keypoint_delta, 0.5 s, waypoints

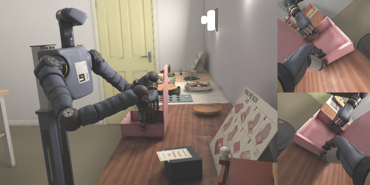R -3 435 1202, -1 100 0, 20 0 98, 5, tips 15 37 124, 21 56 126, 5 57 126, -12 58 121, -28 57 110. L 34 433 1418, 0 100 0, 15 0 99, 5, tips 15 -36 124, 22 -55 126, 4 -57 125, -13 -57 122, -28 -57 110. Base. Camera 1298, -1 21 98, 100 7 0

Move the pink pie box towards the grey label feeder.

R498499499502501506500501496t502516494i499492497m500495498r500498500l502497499 L499499501499500496501501505t502484494i498510496m500504498r500502499l500503499 B563498459
